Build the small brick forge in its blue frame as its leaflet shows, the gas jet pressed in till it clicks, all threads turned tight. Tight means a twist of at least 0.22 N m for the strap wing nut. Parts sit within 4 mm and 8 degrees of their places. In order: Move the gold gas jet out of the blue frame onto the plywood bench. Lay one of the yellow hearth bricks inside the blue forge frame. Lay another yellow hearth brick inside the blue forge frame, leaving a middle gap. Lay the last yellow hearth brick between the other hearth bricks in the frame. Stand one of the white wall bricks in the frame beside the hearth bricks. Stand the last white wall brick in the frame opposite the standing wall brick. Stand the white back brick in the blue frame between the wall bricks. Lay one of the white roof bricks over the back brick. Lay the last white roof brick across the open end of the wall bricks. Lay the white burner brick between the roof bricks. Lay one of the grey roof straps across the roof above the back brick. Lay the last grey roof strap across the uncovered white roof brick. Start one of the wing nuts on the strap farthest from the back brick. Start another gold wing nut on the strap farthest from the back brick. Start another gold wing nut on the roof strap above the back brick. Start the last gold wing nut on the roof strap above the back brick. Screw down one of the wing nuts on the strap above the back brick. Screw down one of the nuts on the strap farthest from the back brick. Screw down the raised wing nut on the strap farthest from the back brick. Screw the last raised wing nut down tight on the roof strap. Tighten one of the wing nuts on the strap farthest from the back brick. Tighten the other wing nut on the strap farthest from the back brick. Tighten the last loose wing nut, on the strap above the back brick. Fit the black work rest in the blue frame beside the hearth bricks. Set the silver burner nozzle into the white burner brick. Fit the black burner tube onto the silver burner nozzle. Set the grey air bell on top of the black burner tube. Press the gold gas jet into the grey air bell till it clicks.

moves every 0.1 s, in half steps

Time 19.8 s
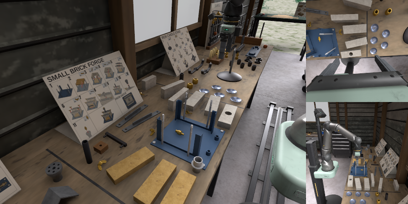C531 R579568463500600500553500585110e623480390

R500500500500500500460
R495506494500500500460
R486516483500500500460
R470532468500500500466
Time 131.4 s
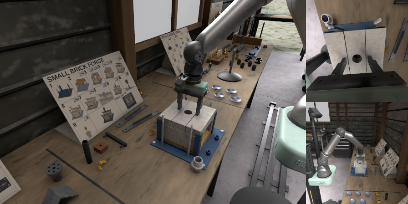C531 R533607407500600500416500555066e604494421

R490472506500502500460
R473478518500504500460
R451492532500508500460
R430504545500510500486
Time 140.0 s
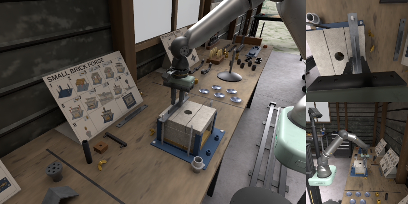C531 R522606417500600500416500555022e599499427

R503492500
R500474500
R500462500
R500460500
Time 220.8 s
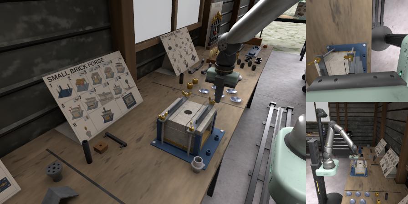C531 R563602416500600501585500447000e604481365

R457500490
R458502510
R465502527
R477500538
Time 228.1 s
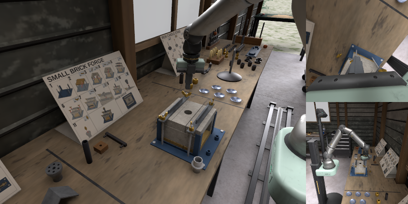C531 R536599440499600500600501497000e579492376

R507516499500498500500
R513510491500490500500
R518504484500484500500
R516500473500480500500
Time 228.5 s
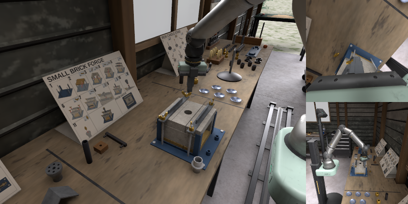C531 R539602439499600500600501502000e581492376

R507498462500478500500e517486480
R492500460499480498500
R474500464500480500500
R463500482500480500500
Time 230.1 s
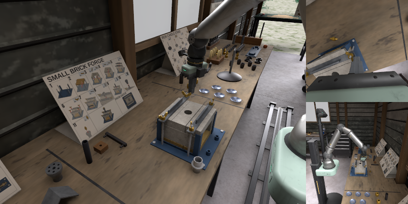C531 R540602435499600500578501563000e586489379

R477500461500480500500
R465502475500480500500
R455500488500478500500
R458500510499478498500
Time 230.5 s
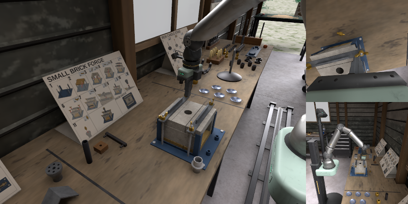C531 R535602430499600500568500573000e584490377

R465500527498480501500
R479500540500480503500
R500500545501480502500
R520500538500480500500
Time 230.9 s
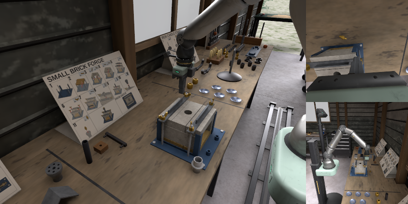C531 R530602437500600500554501584000e580493382

R535502531500480500500
R543500513500478500500
R543500492501478502500
R536500474500480500500
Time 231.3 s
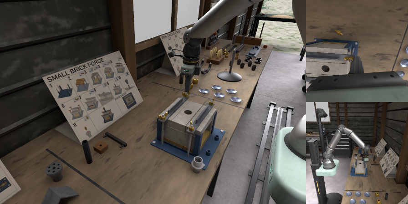C531 R537602440499600500539501592000e585490384

R523500462500480500500
R500500457502480499500
R485500458500480497500
R468500469499478498500
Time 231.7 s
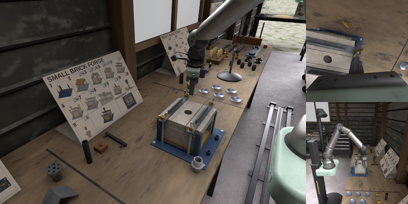C531 R539602432500600500525500597000e589488381

R459500486498478501500e478510496
R457502505498480501500e471516504
R459502520500480500500e472518516
R477500538500480500500
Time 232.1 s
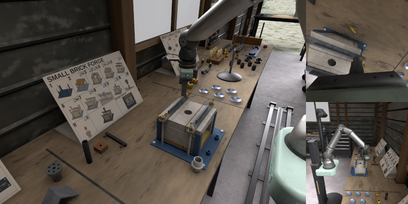C531 R530602432500600500509500600000e583491382

R495500544500480500500
R513500542501480502500
R529500533501478502500
R540500516501478502500
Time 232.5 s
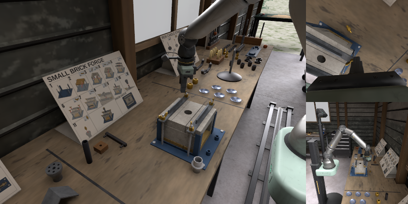C531 R532602440500600499492500600000e584492387

R544500499500480500500
R540500479499480498500
R528500465500480500500
R507502457502480499500
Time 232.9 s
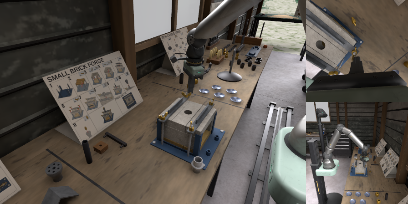C531 R540603437499600500477500597000e590488385

R490500455499478498500
R471500467499478498500
R462500480500480500500
R455502497500480500500
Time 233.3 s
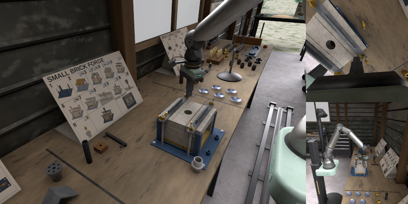C531 R535603430500600500462500592000e589488383

R459500517500480500500
R475500535500480500500
R488500542500478503500
R506502540500478503500
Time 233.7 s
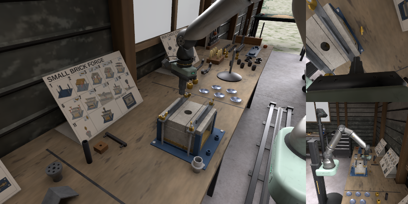C531 R529603436500600499447500585000e585491388

R522500531500480500500
R524500519500480500500
R520500511500482500500
R512500505502488499500
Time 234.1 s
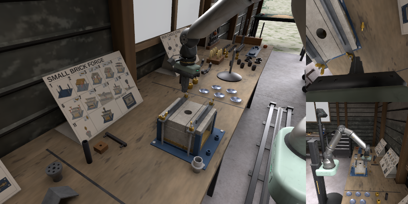C531 R533603441500600499435500576000e587491391

hold
R502500499500500500500
hold
hold
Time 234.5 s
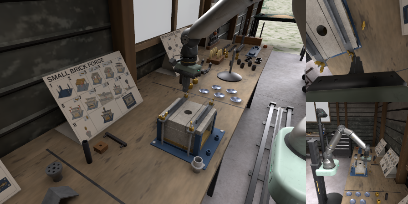C531 R534603441500600500434500575000e588491391

hold
R500492500
R500484497
R501484492
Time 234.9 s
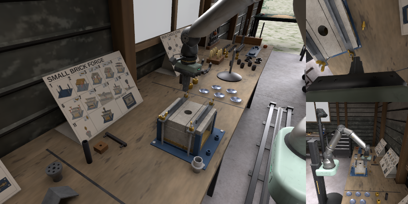C531 R534601440500600499434500575000e588490390

R501490486500500500521
R503496479
R502498475
R501504483
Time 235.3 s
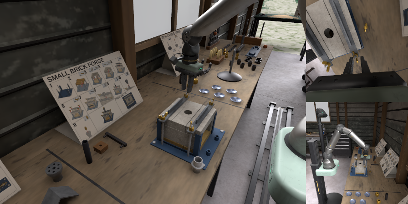C531 R535600437500600500434500575021e590489387

R500512494
R500518500
R500520500500504500500
R500516500500524500500
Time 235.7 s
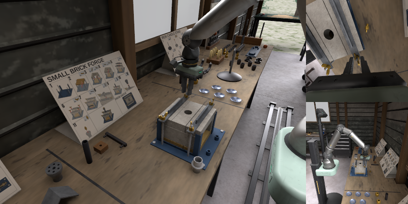C531 R535603435500600500434500576021e589490388

R500510500500550500500
R500504500500574500500e483504480
R500500500500590500500
R499500498500598500500
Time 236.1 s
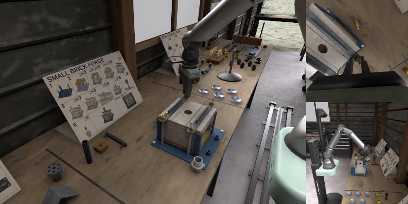C531 R535604435500600500472500596021e586490385

R500500500500600500500
R500500500500598500500
R500500500499598498500
R500500500499598498500
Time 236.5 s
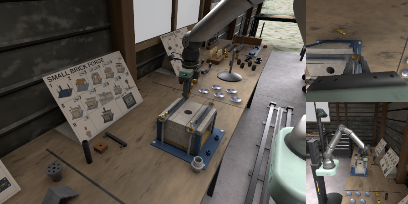C531 R535604435500600499554501584022e582491381

R498500501500598500500
R500500500500600500500
R500500500500600500500e478508474
R500500500500600500500
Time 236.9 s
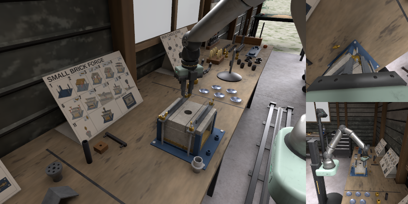C531 R535604435500600499597500523023e578493376

R500500500500598500500
R500500500500590500500
R500500500500580500497
R500500500500564500500
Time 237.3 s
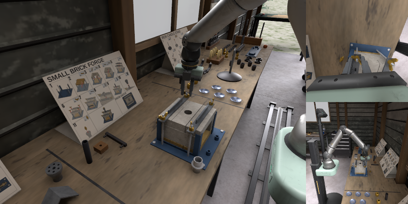C531 R535604435500600500593500464024e574495372

R500500500500548500500
R500500500500528500500
R500500500500512500507
hold
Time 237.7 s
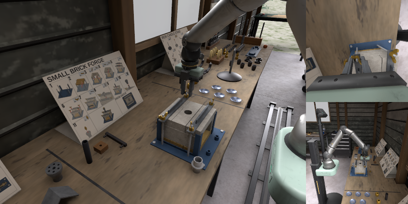C531 R535604435500600500581500442025e573495370

hold
hold
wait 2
R500500500500494500510
R500496500500484500500
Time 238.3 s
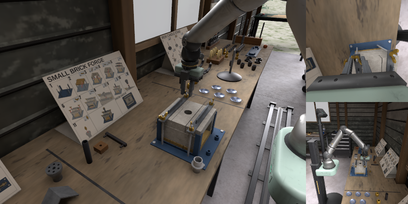C531 R535604435500600500581500442026e573495371

R500482500500482500500
R502470499500482500486
R506474495500470500500
R515484490500452500500e528484499
